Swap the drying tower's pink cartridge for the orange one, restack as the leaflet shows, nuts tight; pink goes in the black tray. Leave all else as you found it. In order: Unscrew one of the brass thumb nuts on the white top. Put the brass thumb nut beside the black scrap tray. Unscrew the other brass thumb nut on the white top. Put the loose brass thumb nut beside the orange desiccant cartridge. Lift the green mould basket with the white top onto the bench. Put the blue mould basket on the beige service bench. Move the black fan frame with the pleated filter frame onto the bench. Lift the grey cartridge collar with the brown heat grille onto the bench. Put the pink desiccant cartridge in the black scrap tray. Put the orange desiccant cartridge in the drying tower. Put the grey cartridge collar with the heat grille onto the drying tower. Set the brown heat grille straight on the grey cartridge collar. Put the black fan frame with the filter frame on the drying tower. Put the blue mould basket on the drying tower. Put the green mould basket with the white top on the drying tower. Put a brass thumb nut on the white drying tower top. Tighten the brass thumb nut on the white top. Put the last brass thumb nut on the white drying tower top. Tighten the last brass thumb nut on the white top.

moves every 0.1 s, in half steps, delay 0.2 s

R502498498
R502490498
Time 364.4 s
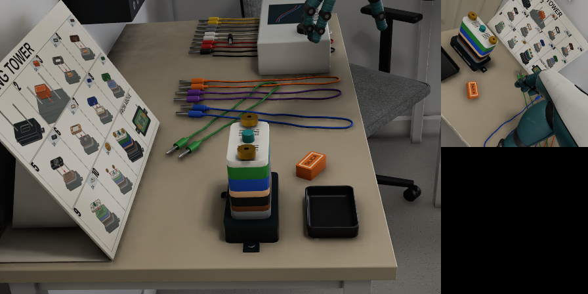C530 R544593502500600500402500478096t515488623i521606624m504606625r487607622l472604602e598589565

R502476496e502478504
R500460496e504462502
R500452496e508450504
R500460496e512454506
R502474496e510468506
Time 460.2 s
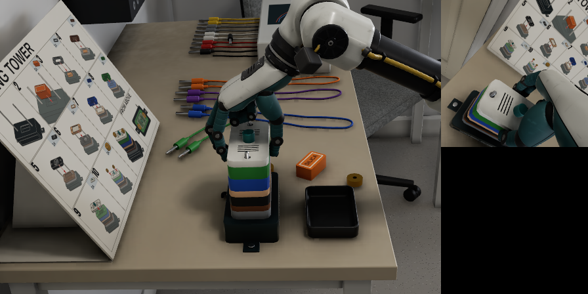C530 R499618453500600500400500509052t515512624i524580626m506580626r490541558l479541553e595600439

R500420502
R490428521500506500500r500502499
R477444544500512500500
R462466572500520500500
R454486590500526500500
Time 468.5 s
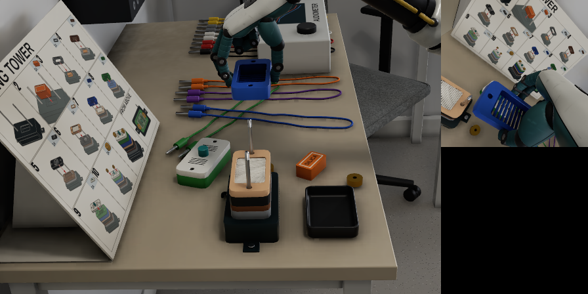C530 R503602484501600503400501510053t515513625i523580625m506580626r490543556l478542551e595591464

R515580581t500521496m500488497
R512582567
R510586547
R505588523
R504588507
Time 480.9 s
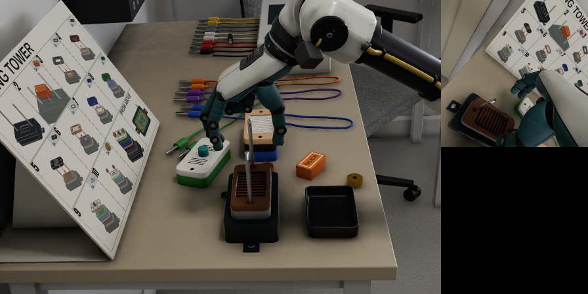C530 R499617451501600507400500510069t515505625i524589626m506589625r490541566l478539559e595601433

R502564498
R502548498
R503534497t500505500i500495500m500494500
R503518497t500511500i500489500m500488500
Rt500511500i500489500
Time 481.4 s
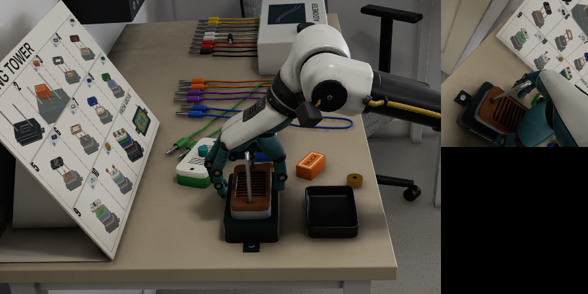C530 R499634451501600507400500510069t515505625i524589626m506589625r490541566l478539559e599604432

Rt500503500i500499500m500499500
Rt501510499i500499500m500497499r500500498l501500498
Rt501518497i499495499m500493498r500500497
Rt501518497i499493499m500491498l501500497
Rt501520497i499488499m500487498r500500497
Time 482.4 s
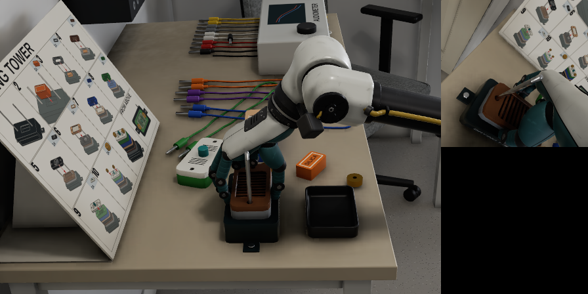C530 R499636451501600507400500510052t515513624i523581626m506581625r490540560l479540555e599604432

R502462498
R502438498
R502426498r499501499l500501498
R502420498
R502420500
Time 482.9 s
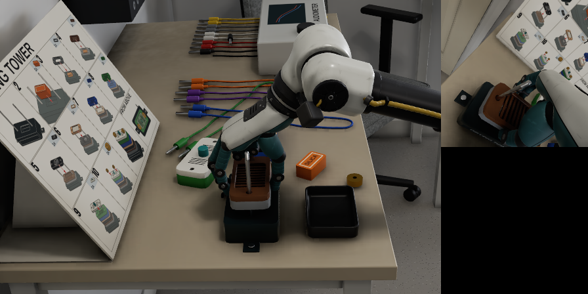C530 R499628451501600507400500510052t515513624i523581626m507581626r490541557l479541552e597602433

R502418500m499488497r500501499
R502420498
R503420503
R506426517
R510442545
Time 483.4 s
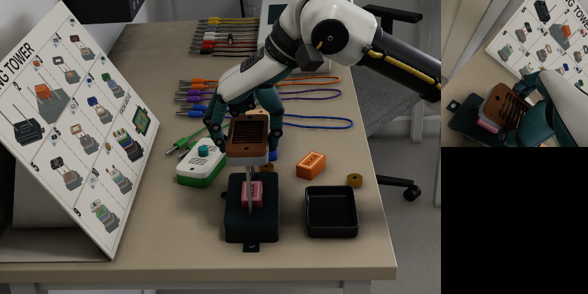C530 R499611451500600507400500509052t515513624i523581626m506580625r490542556l478541551e592599433

R512466575
R516484601
R518494611
R518502613
R519516606
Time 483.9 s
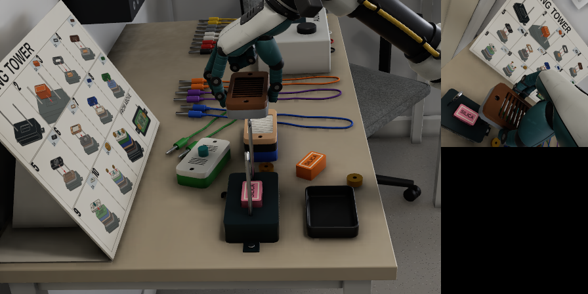C530 R501600464501600507400500510052t515513624i523581626m506580625r490543556l478541551e590595447

R517534599
R515556587
R513570579500498502500
R512578577
R512576565
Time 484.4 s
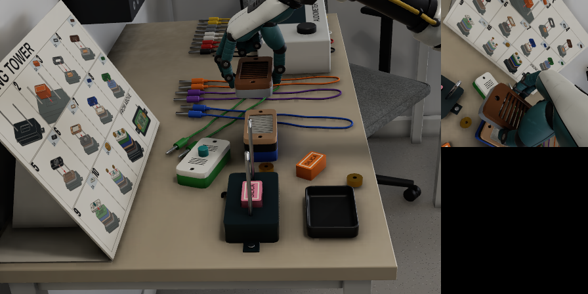C530 R504607490501600507400500509052t515513624i523581626m506580625r490543556l478541551e599590470

R509572541
R506562517
R503546503
R502530498
R503526497
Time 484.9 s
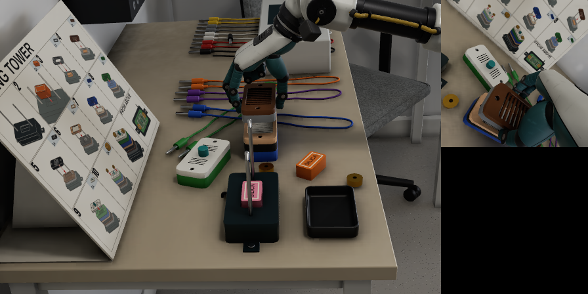C530 R506626504500600507400500509052t515513624i523581626m506580625r490543556l478541551e605590474

R502518498
R502508498t500521497i500490499
hold
hold
Rt500511499i500495500m500494499
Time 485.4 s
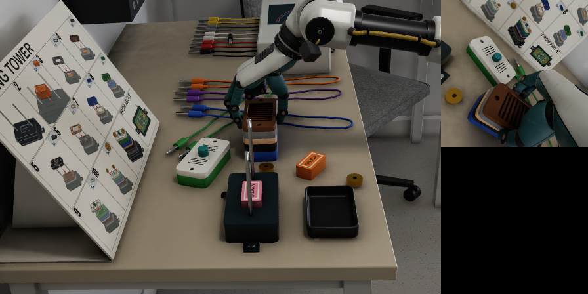C530 R506633504500600507400500509052t515513624i523580626m506580625r490543556l478541551e605592472

Rt501500500i499500500m500499500
Rt500498500i500502500m500502500
Rt500496500i500504500m500504500
Rt500493500i500508500m500508500r500499502l500499501
Ri500506500r500497503l501498505
Rt500497500r500498506l500499504
Rm500501500r500499504l500499503
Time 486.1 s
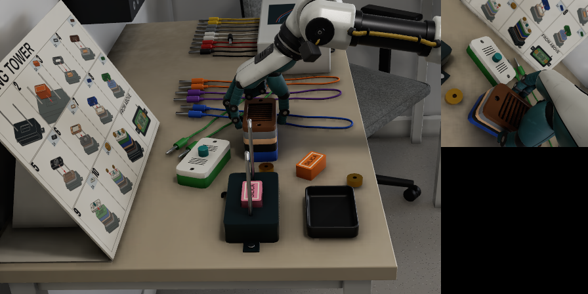C530 R506633504500600507400500509063t515508625i523585626m506585626r490542556l478541551e605592472

Rl501499504
Rr500500502l501499504
R502480498r500500502
R502456498r500500502
R503430493t500511500i500489500m500488500r500500503l500500501
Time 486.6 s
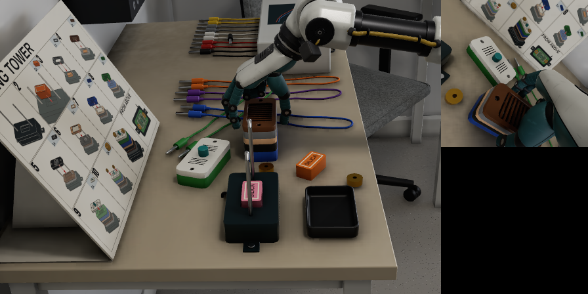C530 R506633504500600507400500509069t514505624i523589626m506589625r490540563l479539558e605592473

R500414482
R497408460t500510500i500490500m500494500
R492408434i500499499m500498499
R489416412i500498500m500498500
R487422403t501502500i500497500m500496500
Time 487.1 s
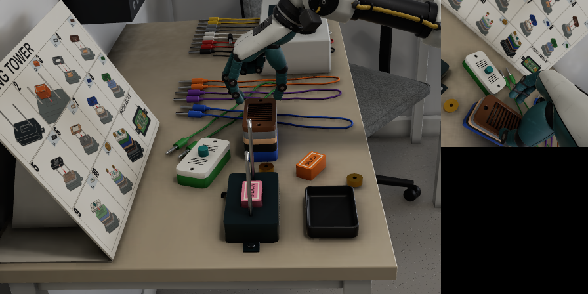C530 R506615499500600507400499509047t515516625i523577626m506579626r490540566l478539559e603590474

R488438394500502498500t501509499i500493500m500493499r500500498l501501498
R486462388t500501500i501500500m501500500r500501500l501500500
R487482382t500498500i500502500m500502500r500500501l500500501
R487492380r500500501l500500501
R488502386m500501500
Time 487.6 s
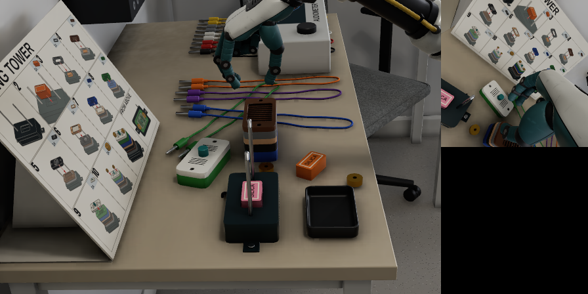C530 R503601477500600507400500510037t515521624i524573625m506573625r490540565l479539558e594593460

R488516398
R492538426
R496558462
R499572488
R502578500
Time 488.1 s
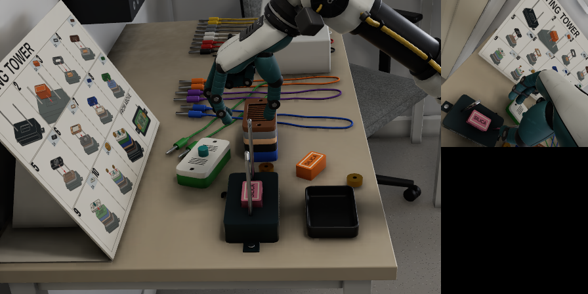C530 R499606451501600507400500510043t515517624i523576625m506576625r490540566l479539560e591598433

R504578499
R503578497
R501570496
R502558498
R502546498
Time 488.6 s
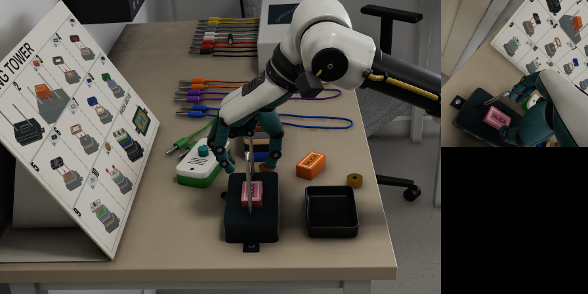C530 R499626450501600507400501509044t515517624i523576625m506576625r490540566l479539560e597603432

R504536499
R502522498t500512500i500488500m500488500
hold
Rt500505500i500495500m500495500
Rt500505499i500498499m500499499r500500499
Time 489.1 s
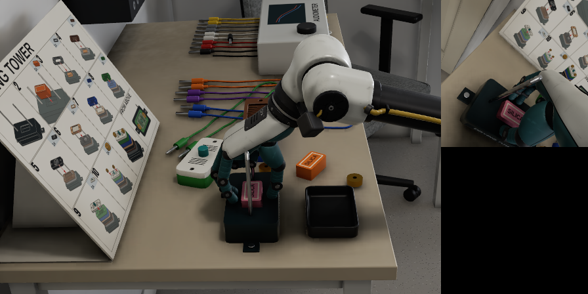C530 R499636450501600507400500509038t515520625i524573626m506574625r490540566l479539560e599604432

Rt501512497i499495498m500496498r500500497l500500497
Rt502517495i499492498m499493497l501500497
Rr500500497
Rt501516496i499490498m500492498r500500497l501501498
Rl500500498
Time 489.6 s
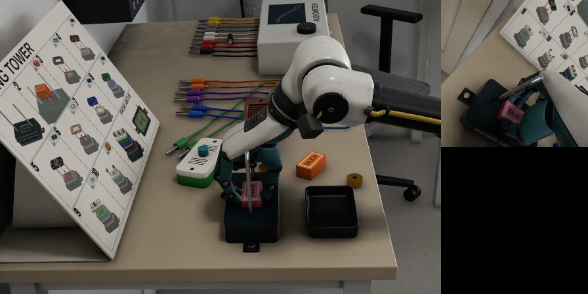C530 R499636450501600507400500509025t515527624i523568625m506568625r490540563l479539557e599604432

Rr500500497l500500498
Rm499492497r500500497l500500498
R503496497
R503478497i499491498r500501498l500501498
R502456498
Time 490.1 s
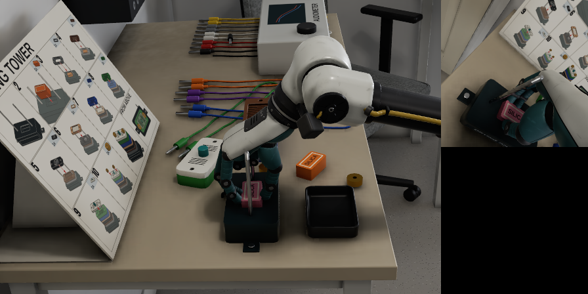C530 R499636450501600507400500510025t515527624i524567625m506567625r490540559l479540554e599604432

R502434500
R506426499r499501499l500501499
R522430497
R541442493
R564464492r500501499l500501499
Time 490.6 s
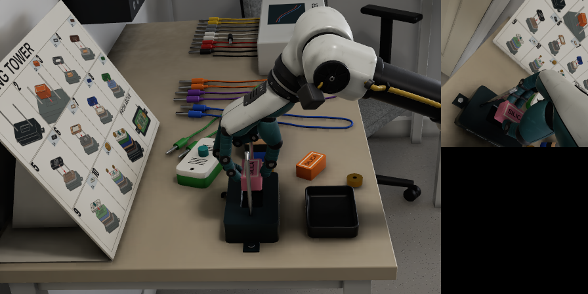C530 R500622450501600507400500510025t515527624i524567626m506567625r490541557l478541552e597602433

R576486490
R581510487
R574524484500502500500
R568540481
R557548482500504500500
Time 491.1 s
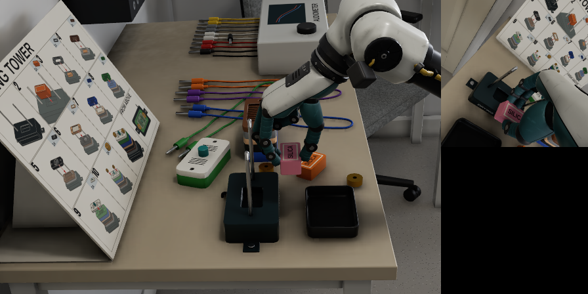C530 R518621448500600507400500510025t515527624i524567626m506567625r490542556l478542551e611609432

R546546484
R534534489
R519516494
R507504496
hold
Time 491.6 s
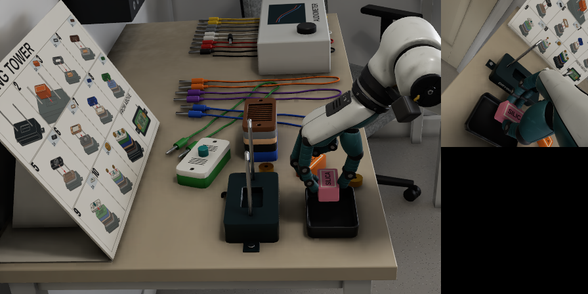C530 R528630445500600507401499512025t515527624i524567626m506567625r490542556l478542551e622612428

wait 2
R502498498
hold
R499500496
R499498496
hold
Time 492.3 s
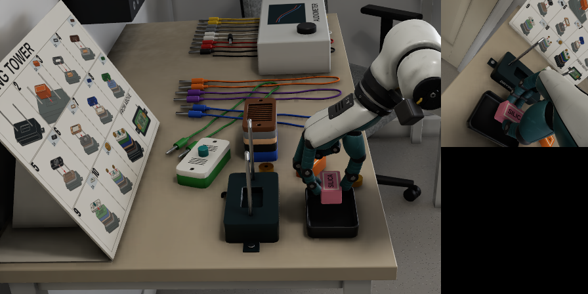C530 R528631445501600507401500512025t515527624i524567626m506567625r490542556l478542551e624613428

hold
R502508502
R502520502
R504530501
R502530500
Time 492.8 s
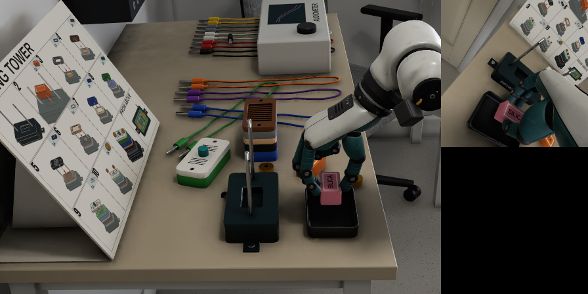C530 R528632445501600507401500512025t515527624i524567626m506567625r490542556l478542551e624613428

R502528500
R500520500
R502512498
hold
hold
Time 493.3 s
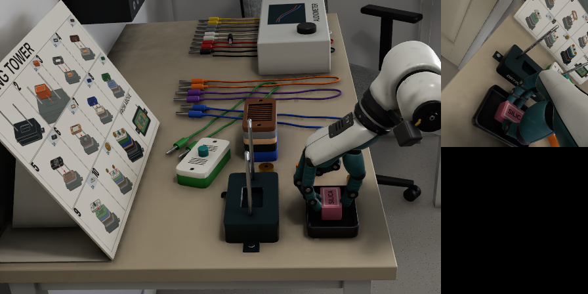C530 R528639446501600507401500512025t515527624i524567626m506567625r490542556l478542551e627613428

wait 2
R500500500
R500504498
R500508498
R502508498
R502496498
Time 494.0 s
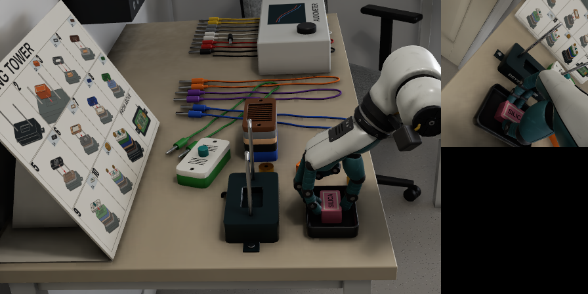C530 R528640446501600507401500512025t515527624i524567626m506567625r490542556l478542551e627613428

hold
hold
hold
hold
hold
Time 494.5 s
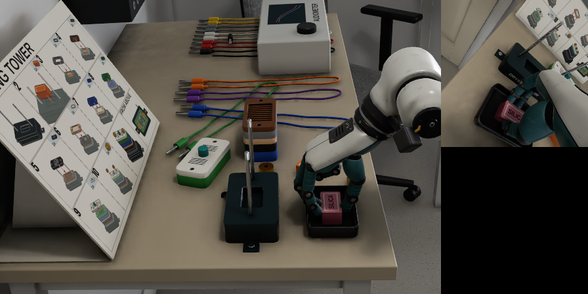C530 R528640446501600507401500512025t515527624i524567626m506567625r490542556l478542551e627613428

Rt501514496i499492498m500494498r500501500
Rt500506499i500497499m500497499
Rt500499500i500501500m500501500r500499500
Rt500497500i500503500m500503500r500499500
Rt500496500i500505500m500505500
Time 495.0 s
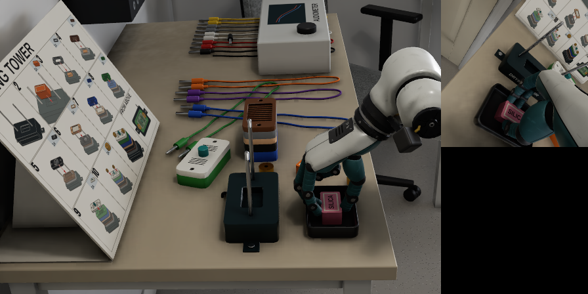C530 R528640445501600507401500512025t515526624i524567626m506567625r490543556l478542551e627613428

Rt500495500i500505500m500505500r500500503l500498503
Rt500497500i500503500m500502500r500499504l500499503
Rr500497504l500499503
Rr500499506l501498504
hold
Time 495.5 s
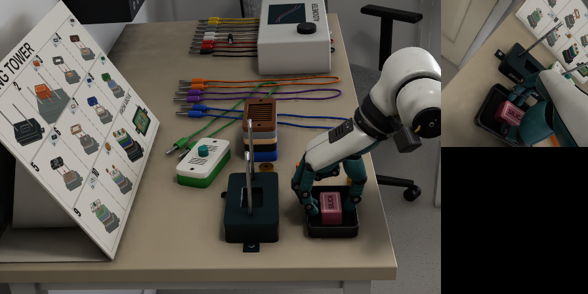C530 R528640445500600507401500512037t514521624i524573626m506573625r490541559l478541553e627613428

R502496500l501499503
R502478500r500500502
R500456498l500500502
R498428500
R499416506t501497500i500503500m500504500
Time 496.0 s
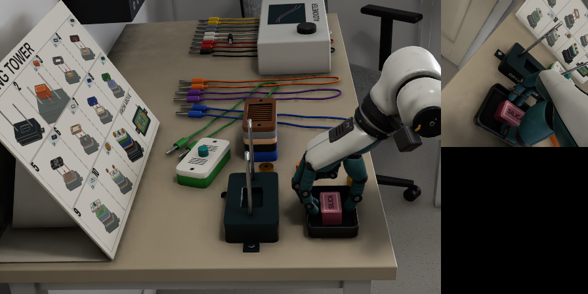C530 R528639446501600507401500512037t514521624i524573626m506573625r490540565l479539558e627613428

R497422533500514500500t501495500i500505500m500506500
R495442562500530500500
R493468590500544500500t500497500
R492486604500548500500
R491498608500552498500
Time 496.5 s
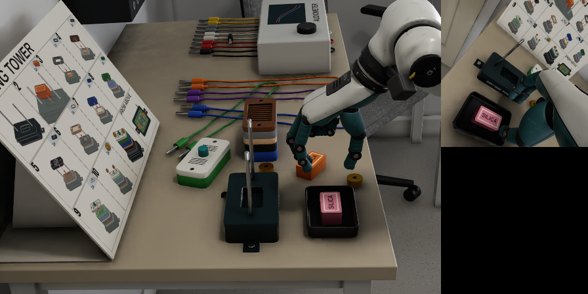C530 R527622454501600507403499524046t515516624i524578626m506578625r490540566l478539559e619611438

R490504604500554500500
R492526579500540500500
R498554549502520500500
R500562520502506500500
R501554504
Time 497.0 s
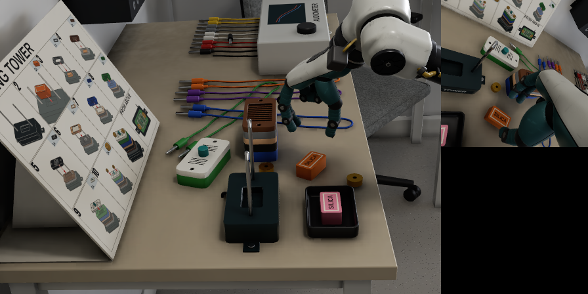C530 R525624477504600505419500558047t515516624i524578626m506578625r490540566l478539559e616607452

R502530498
R502512498
hold
hold
R500514498
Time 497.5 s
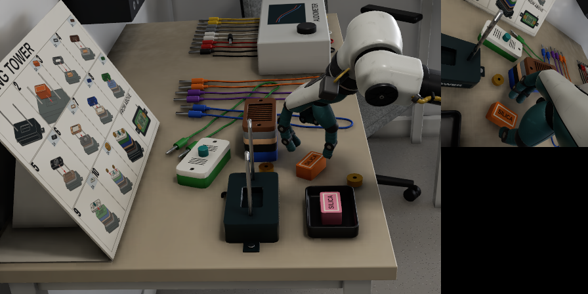C530 R525635480504600505420500560047t515516624i524578626m506578625r490540566l478539559e619608452

R497530497
R499540496
R500532498
R502518498
R502506498
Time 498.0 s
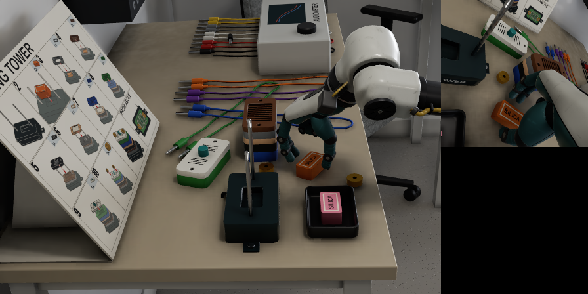C530 R525641480504600506420500560047t515516624i524578626m506578625r490540566l478539559e620609450

hold
Rt500507500i500494500m500494500
Rt500513500i500488500m500488500
R500496498t500513500i500487500m500488500
Rt500501500i500498500m500499500
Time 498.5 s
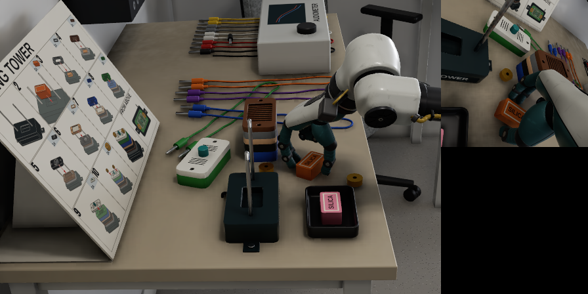C530 R525643480504600506420500560035t515522625i524572626m506573625r490540566l478539559e620609450

Rt500506498i499497499m500498499r500500499
Rt501513496i499494498m500496498r500500497l501501498
Rt501517495i499491497m500493497
Rt501514496r500500497l501501497
Rt502515497i499490498m500492498r500500497
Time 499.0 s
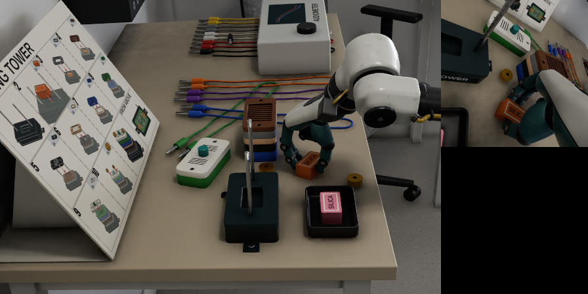C530 R524643480504600506420500560026t515527624i524568625m506569625r490540564l479539558e620609450

Rt502515496i499491498r500500497l500500498
Rr500500497l500500498
Rl500500498
R502484498r500501497l500501498
R502462498
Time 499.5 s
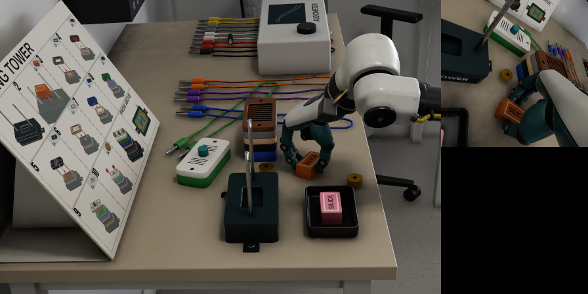C530 R524643480504600506420500560025t515527624i524567625m507568625r490540560l479540554e620609450

R500436498l500501498
R500418498
R502408500r499501499
R502402500
R502402498
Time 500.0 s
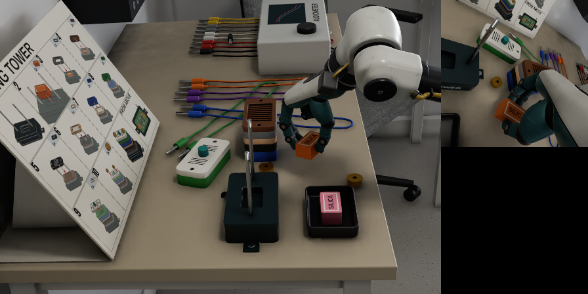C530 R524628480504600506420500560025t515527624i524567625m507568625r490541557l478541552e617607453

R500402498r500502499
R491408488500496500500
R478414472500488500500
R461436451500476500500
R444462430500464500500
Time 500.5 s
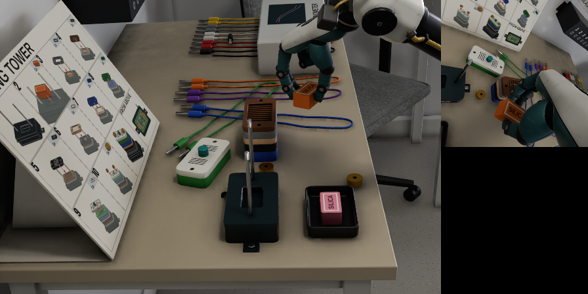C530 R523606478504600506418500558025t515527624i524567625m507568625r490543556l478541551e607602455

R433484418500458498500
R428494411500456500500
R429500415500456500500
R436506420500456502500
R450522437500464502500
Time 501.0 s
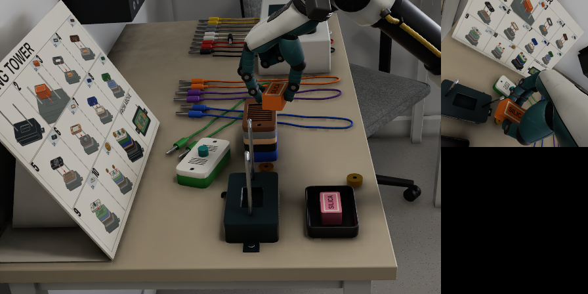C530 R507601459502600507404501527025t515527624i524567625m507568625r490543556l478541551e592599438

R472544463
R490562484
R499572494
R502572498
R502570498500500500500
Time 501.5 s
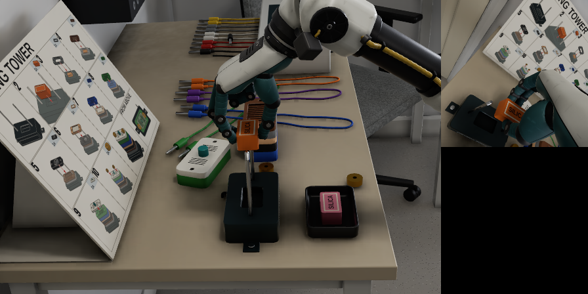C530 R499613450501600507401500511025t515527624i524567625m507568625r490543556l478541551e593600432

R503568497
R502560498
R503548497
R502534498
R502520498
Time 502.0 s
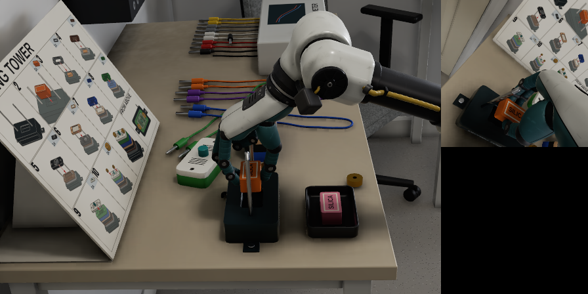C530 R499628450501600507401500511025t515527624i524567625m507568625r490543556l478541551e597602432

hold
hold
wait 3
R504496499
R504494499
hold
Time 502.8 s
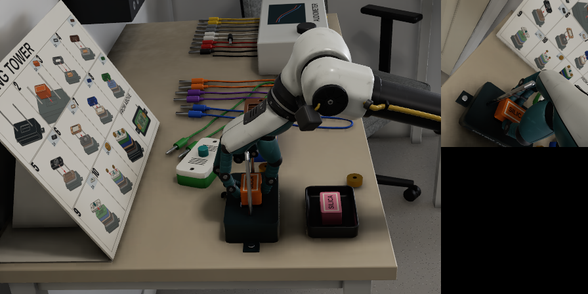C530 R499633450501600507401500511025t515527624i524567625m507568625r490543556l478541551e599603432

hold
hold
R502498502500500498500
R503500503499500496500
R503504503t502515496m499492497
R502510500
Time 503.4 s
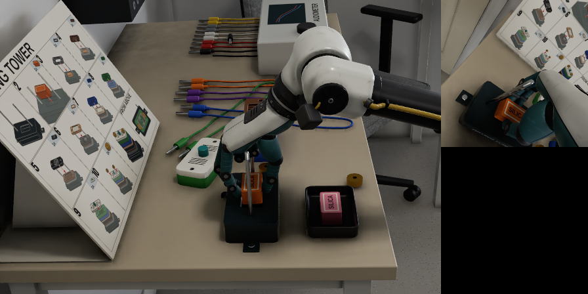C530 R499633450502600507401501511025t515527624i524567625m507568625r490543556l478541551e599603432

R503514497
R503512497
R503506497
hold
hold
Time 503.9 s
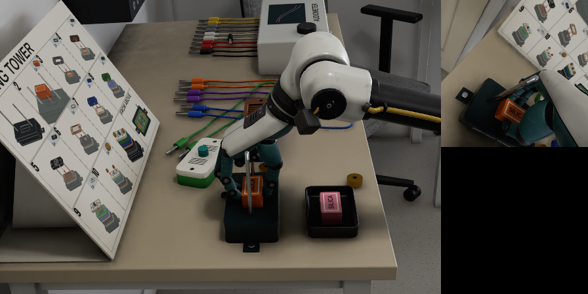C530 R499635451502600507401501511025t515527624i524567625m506567625r490543556l478541551e599603433

R503496497
R503488497
R503482497
R503478497
R503482497
hold
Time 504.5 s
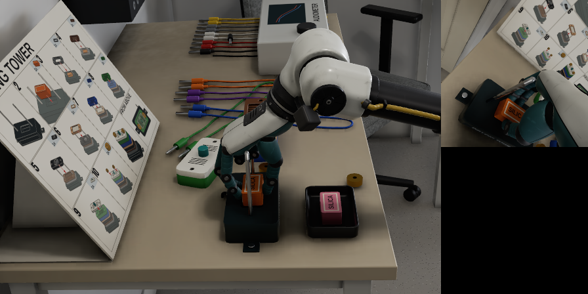C530 R500633451503600507401502511025t515527624i524567625m506567625r490543556l478541551e598603433

hold
hold
R500500498502498498500
R500504498503498495500
R500508498503500495500
R502512498
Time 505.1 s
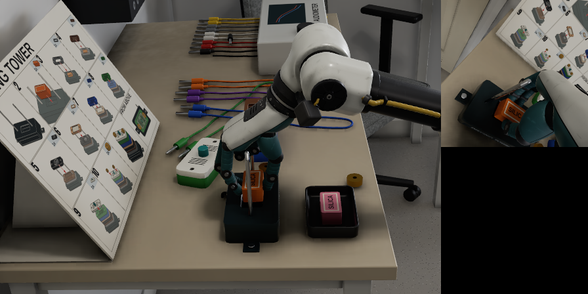C530 R500632451503600507401502511025t515527624i524567625m506567625r490543556l478541551e598603433

R502512498
R502510498
R503506497
R503506497
hold
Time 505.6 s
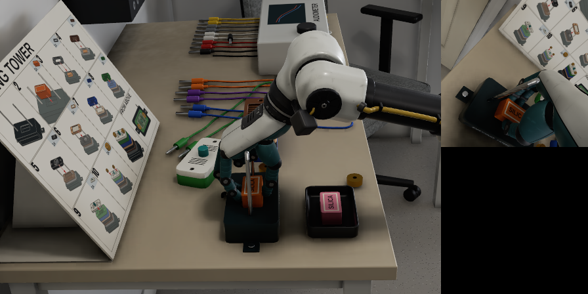C530 R499635451505600508401504511025t515527624i524567625m506567625r490543556l478541551e597603432

hold
hold
R505492497
R505484497
R503478497
